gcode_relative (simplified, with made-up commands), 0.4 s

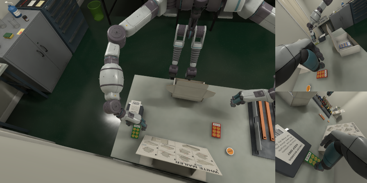R 898 -289 97, 24 4 -97, -3 100 3, 80, tips 21 8 153, 30 108 155, 6 108 155. L 667 294 220, 5 -20 -98, -23 95 -21, 8, tips 21 -44 154, 30 -73 155, 6 -72 154. Base. Camera 1125 -102 1094, -43 -21 -88, -24 96 -12

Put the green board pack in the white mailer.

T1 G91 G1 X0.3 Y-4.5 Z-57.9 A-0.5 B7.8 C0.0 S80.4
T2 G91 G1 X0.0 Y0.0 Z0.0 A0.0 B0.0 C0.0 S7.9
